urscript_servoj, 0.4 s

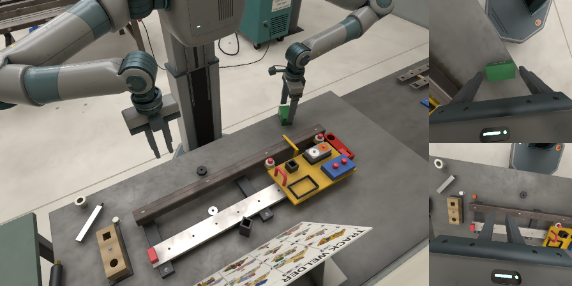R joints 69 71 -70 134 -95 94 -116, 425 -356 258, 0 0 -100, 5 100 0, 28. L joints 64 49 -110 138 49 -78 159, 331 213 54, 0 -1 -100, -89 46 0, 102. Torso joints 830. Base. Camera 926 -448 835, -58 30 -76, 51 86 -5
servoj([1.2068, 1.2396, -1.2284, 2.3325, -1.6598, 1.6465, -2.0209]) # right
rq_move(200) # right
servoj([1.1183, 0.8521, -1.9129, 2.4037, 0.8482, -1.3651, 2.7794]) # left
rq_move(51) # left
set_torso([0.830])
set_base([0.000, 0.000, 0.0000])

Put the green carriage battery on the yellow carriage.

servoj([1.0945, 0.8390, -1.9415, 2.3612, 0.8069, -1.3297, 2.7775]) # left
set_base([0.000, 0.000, -0.0004])
